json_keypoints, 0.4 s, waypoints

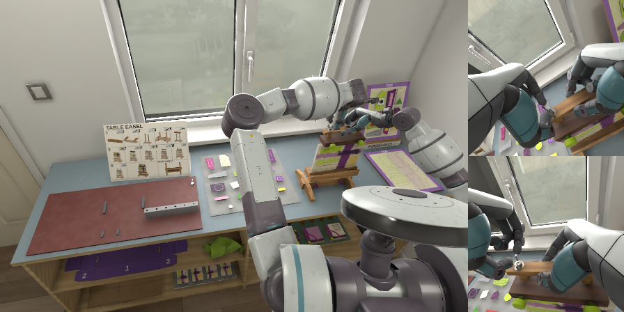R 822 -141 369, -3 71 -70, 99 11 7, 9, tips 23 37 153, 25 76 154, 9 56 79. L 805 -76 399, 0 -1 -100, -98 -19 1, 6, tips 24 -39 134, 26 -77 135, 8 -54 93. Base. Camera -215 347 1112, 75 0 -67, 2 -100 2
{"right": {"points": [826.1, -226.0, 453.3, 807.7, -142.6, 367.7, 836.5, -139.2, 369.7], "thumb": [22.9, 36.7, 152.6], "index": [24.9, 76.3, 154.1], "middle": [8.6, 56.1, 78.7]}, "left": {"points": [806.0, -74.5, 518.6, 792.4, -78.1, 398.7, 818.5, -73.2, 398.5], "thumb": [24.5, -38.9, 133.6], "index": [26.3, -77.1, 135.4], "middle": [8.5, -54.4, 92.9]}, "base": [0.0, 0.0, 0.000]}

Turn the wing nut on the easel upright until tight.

{"right": {"points": [825.7, -226.3, 454.0, 812.1, -142.3, 368.8, 831.9, -140.0, 370.2], "thumb": [26.8, 68.7, 140.4], "index": [29.1, 46.9, 141.4], "middle": [8.6, 56.2, 78.7]}, "left": {"points": [803.6, -77.0, 518.2, 795.1, -87.9, 398.2, 811.1, -66.3, 398.1], "thumb": [24.6, -38.7, 133.6], "index": [26.5, -77.4, 135.8], "middle": [8.6, -55.0, 92.7]}}
